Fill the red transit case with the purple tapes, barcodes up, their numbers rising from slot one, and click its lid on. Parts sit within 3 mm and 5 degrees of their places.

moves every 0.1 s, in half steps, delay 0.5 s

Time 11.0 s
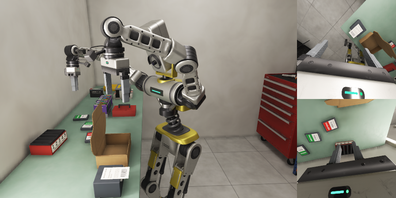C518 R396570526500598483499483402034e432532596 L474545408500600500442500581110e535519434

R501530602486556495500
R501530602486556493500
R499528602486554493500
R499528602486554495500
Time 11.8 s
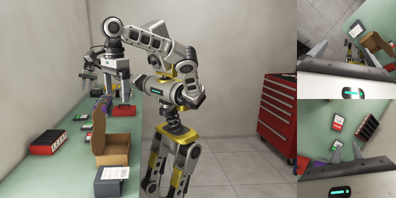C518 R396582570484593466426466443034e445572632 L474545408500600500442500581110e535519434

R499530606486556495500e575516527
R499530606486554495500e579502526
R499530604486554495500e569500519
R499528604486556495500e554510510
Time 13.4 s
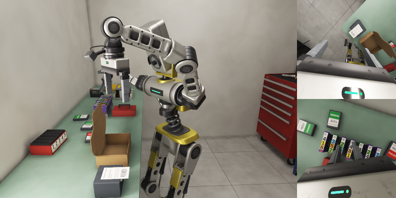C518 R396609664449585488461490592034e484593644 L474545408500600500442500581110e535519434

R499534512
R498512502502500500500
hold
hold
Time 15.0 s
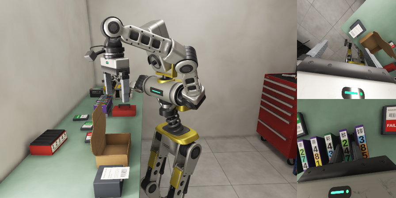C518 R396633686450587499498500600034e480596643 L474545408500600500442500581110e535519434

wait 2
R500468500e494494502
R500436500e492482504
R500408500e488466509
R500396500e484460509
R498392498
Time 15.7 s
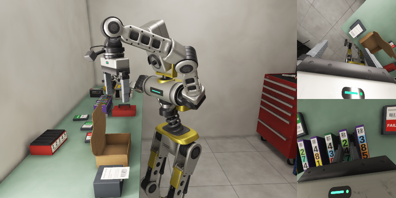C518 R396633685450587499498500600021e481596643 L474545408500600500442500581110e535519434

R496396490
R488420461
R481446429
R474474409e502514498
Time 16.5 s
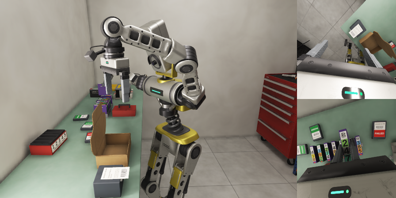C518 R394598680450587499498500600021e476583645 L474545408500600500442500581110e535519434

R469500395e476498495
R471498397e470496493
R471498397498502500500e468488493
R471498397e462482492
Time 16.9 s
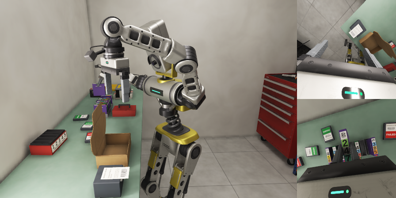C518 R388596658450587500500500600021e476586645 L474545408500600500442500581110e535519434

R471498397e457478490
R471498397e449476484
R471500397500502500500
R471498399
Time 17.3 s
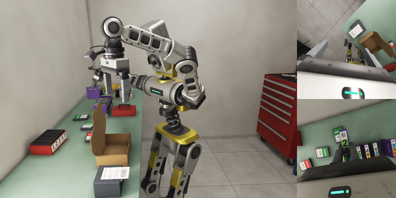C518 R382596635450587500500500600021e470584644 L474545408500600500442500581110e535519434

R471500397
R471498397
R471498397
R471498399500502500500
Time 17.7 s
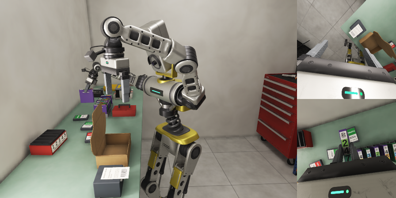C518 R375596612450587500501500600021e459579640 L474545408500600500442500581110e535519434

R471498397
R471498397500502502500
R471498397
R471498399e446468424
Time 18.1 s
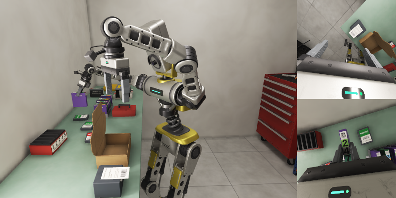C518 R369596589450587501502500600021e445571633 L474545408500600500442500581110e535519434

R471498397500500500500
R471496397
R471498397500502500500
R471498399
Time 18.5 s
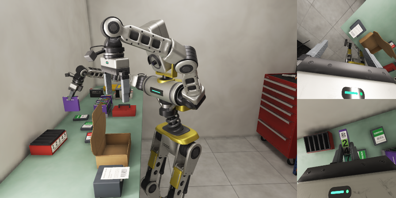C518 R362597567450587502503500600021e432565618 L474545408500600500442500581110e535519434

R471498397
R471498397
R471498397
R471500399498502502500
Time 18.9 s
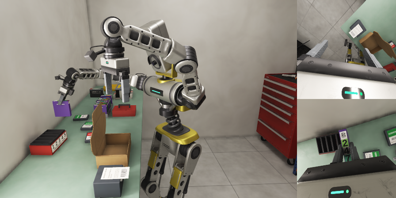C518 R356597544450587502504500600021e422560599 L474545408500600500442500581110e535519434

R472508403
R479540425
R486572453
R491576482
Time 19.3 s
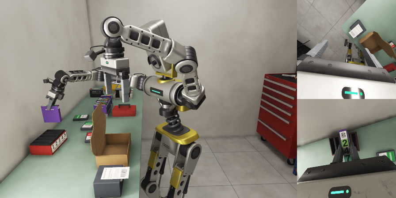C518 R349597521451587503505499600021e417558575 L474545408500600500442500581110e535519434

R498558498
R500532502
hold
R500500500
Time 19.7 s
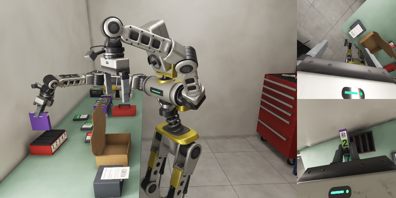C518 R344603502450587503506500600021e419563554 L474546407500600500442500581110e535519434

hold
hold
R500506502
R498512500
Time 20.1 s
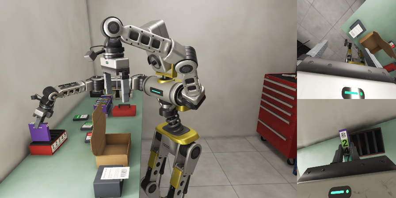C518 R343614501450587503506500600021e419567554 L474545408500600500442500581110e535519434

R498516500
R500520500
R500534500
R500546502
R500566502
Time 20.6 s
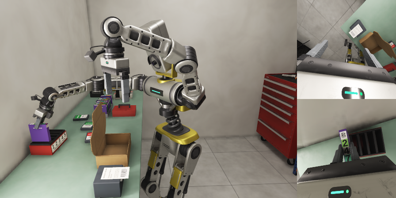C518 R343615501450587503506500600021e419568553 L474545408500600500442500581110e535519434

R500578502
R500578502
R500570502
R500548502
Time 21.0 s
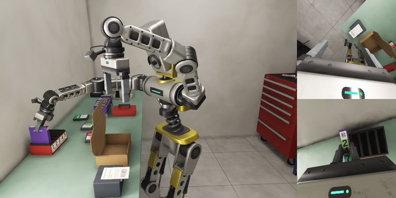C518 R343620501449586502506501600022e418570553 L474545408500600500442500581110e535519434

hold
hold
R502518502
R502504502502500496510
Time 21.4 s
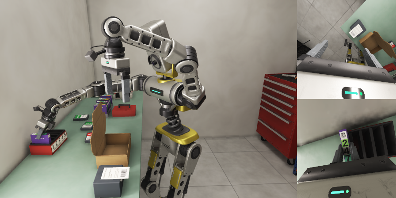C518 R343633501449586502506501600022e419576552 L474545408500600500442500581110e535519434

R502500502502500496505
hold
hold
R500494500
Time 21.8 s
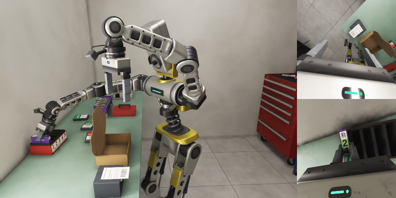C518 R343633501449586502506501600022e419576552 L475545408500600500442500581110e535519434

R500468500
R502440504
R509426524e490450543
R516432547500500500508e487450575
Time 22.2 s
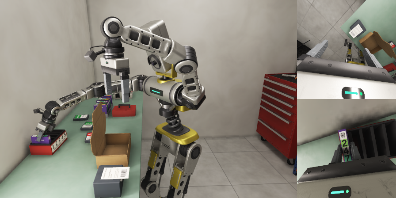C518 R343633501450587503506500600026e419576552 L474545408500600500442500581110e535519434

R525458575500500500500e487470603
R532488593
R535500601500498500500
R537502602
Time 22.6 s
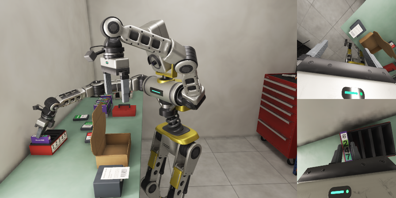C518 R344624502450587503506500600026e418569556 L474545408500600500442500581110e535519434

R537500602
R535500601
R535502601500498498500
R535502601
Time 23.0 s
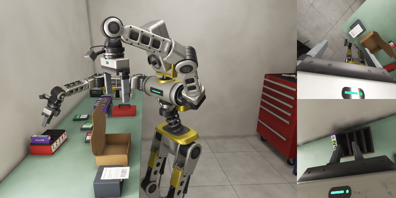C518 R349616519450586503505500600034e417565581 L474545408500600500442500581110e535519434

R535500601
R535500601500498500500
R535500601
R535500599
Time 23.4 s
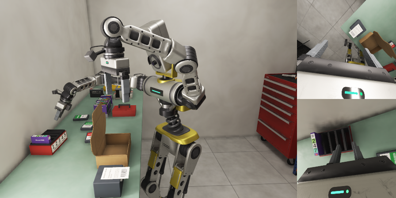C518 R357616541450586502504500600034e423566605 L474545408500600500442500581110e535519434

R535500599502498498500
R537500598
R537500600e585524554
R535500601500500500500e586528548
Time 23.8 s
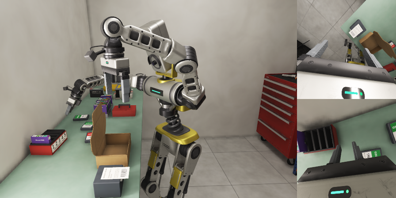C518 R365616563450586501503500600034e436570624 L474545408500600500442500581110e535519434

R535500599500498500500e584528538
R535502599e581524530
R535500599e577524522
R535498601
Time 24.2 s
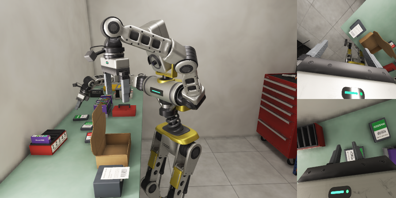C518 R373616585450587501502500600034e453574638 L474545408500600500442500581110e535519434

R535500601500498500500
R535500601
R535500599e558516503
R535500599e548516500
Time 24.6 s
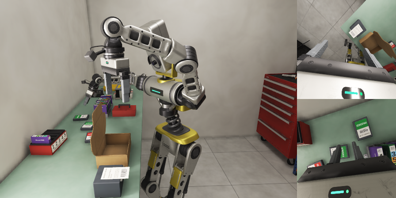C518 R381616607450587500501500600034e471580645 L474545408500600500442500581110e535519434

R535504599500498500500e540514498
R532512593e536510498
R523530565e526512497
R512542534e514510497
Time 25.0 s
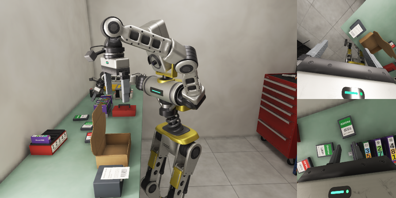C518 R389616630450586500500500600034e486583647 L474545408500600500442500581110e535519434

R503530512502500500500e506508498
R502512504
hold
hold
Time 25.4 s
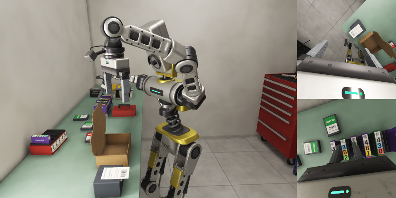C518 R396618650450586499499501600034e494586646 L474545408500600500442500581110e535519434

hold
R500520500
R500540500
R502546502500498500500
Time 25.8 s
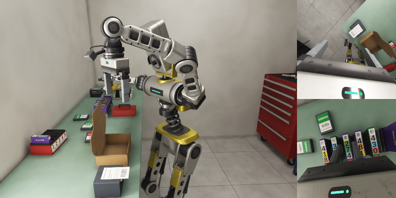C518 R397623653450586499499500600034e495587646 L474545408500600500442500581110e535519434

R502542502
R502526500
hold
hold
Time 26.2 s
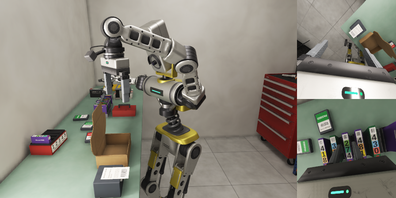C518 R397627653450587500499500600034e496588646 L474545408500600500442500581110e535519434

R500498500500500500478
hold
hold
hold
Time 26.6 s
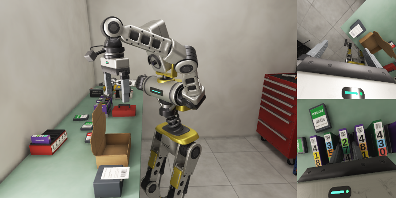C518 R397633653450587499498500600034e496589645 L474545408500600500442500581110e535519434

hold
hold
R500470500e496500500
R500438500
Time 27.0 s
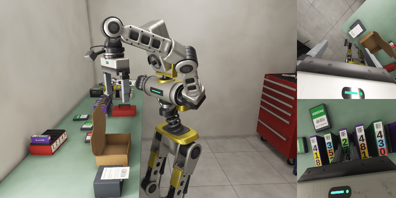C518 R397633653450587499498500600021e496589645 L474545408500600500442500581110e535519434

R498412500
R500398500e484472507
R500392498e478476505
R498398492
R486418465500502500500
R475444435
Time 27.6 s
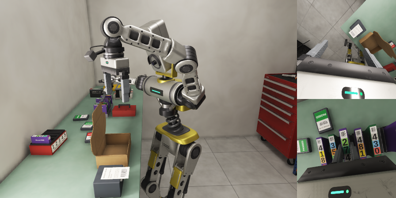C518 R397621653450587499498500600022e495586646 L474545408500600500442500581110e535519434

R466470413
R464490406e454492498
R463500402500502500500e452494496
R463500402e444490493
